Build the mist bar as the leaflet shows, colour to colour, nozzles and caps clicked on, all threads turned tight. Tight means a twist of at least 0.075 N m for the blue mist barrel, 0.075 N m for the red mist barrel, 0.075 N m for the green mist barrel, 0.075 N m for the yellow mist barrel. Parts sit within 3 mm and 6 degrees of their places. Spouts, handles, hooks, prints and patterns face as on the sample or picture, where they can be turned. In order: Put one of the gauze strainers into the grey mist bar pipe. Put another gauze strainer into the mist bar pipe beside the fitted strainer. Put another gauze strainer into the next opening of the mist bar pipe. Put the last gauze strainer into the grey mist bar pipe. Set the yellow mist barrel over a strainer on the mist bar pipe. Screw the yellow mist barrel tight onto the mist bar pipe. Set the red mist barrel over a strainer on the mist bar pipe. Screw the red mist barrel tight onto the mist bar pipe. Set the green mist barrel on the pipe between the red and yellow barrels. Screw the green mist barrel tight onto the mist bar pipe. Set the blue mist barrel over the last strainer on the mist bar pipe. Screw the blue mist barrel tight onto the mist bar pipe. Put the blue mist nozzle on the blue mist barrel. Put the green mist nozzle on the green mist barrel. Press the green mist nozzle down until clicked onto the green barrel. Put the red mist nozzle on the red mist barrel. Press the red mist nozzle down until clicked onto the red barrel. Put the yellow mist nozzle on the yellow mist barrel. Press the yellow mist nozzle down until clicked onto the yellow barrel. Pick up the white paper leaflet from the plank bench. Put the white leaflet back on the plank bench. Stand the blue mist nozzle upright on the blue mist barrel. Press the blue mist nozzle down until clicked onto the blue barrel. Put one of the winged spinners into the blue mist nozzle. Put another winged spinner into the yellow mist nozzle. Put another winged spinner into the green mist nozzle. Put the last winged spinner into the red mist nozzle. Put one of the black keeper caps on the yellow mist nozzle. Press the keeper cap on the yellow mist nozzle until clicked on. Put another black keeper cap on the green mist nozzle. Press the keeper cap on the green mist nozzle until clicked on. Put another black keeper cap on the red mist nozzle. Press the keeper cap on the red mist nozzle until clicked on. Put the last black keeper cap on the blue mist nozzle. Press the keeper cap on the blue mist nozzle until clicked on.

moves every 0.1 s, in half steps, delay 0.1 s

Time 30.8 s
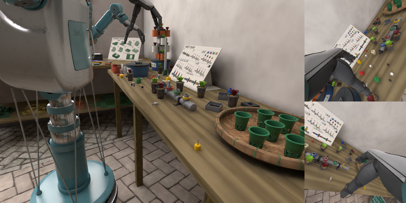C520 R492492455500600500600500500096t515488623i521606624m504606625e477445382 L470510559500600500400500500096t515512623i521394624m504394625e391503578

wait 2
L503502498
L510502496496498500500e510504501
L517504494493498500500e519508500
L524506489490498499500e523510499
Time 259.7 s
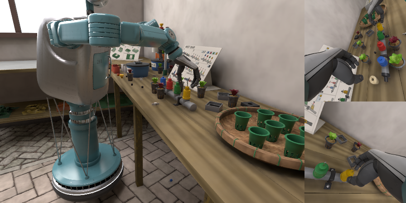C520 R540551448500600503600500493035t515521625i524571626m507570625e465496395 L518535534500600500412500548032t515477624i524430625m506429625e478487617

R486456497500494500500 L500502500
R465448496500490500500t500501500
R436456496498484501500
R411472495498482501500e448480455
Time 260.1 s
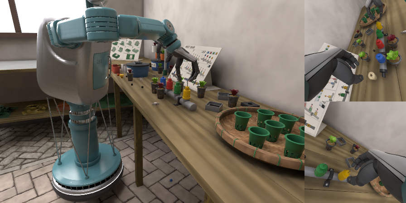C520 R535541448500600503600500498033t515523625i524570626m507570625e460492390 L518535534500600500412500548032t515477624i524430625m506429625e478487617

R401482494498480501500
R400486495498480501500
R406488494498480501500
R416488494498480501500
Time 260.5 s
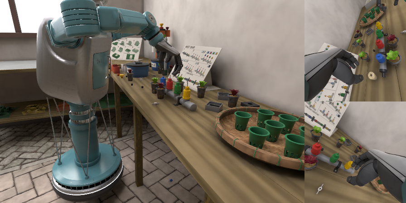C520 R514537446501600501599499513033t515523625i524570626m507570625e447490380 L518535534500600500412500548032t515477624i524430625m506429625e478487617

R448492497
R483498499499496503500
hold
hold
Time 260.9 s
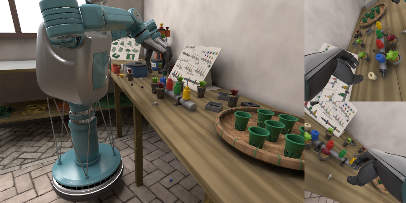C520 R505535446500600500598500520033t515523625i524570626m507570625e443490378 L518535534500600500412500548032t515477624i524430625m506429625e478487617

R500500500
B495498506
B486493516
B477488526
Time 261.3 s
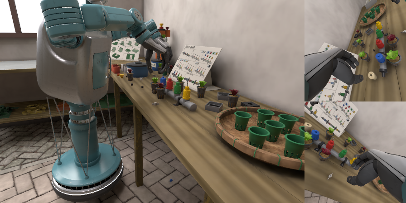C520 R505535446499600500598500521033t515523625i524570626m507570625e443490378 L517535535500600500412499547032t515477624i524430625m506429625e477487617

B468483536
B460478545
B454475552
B450472558
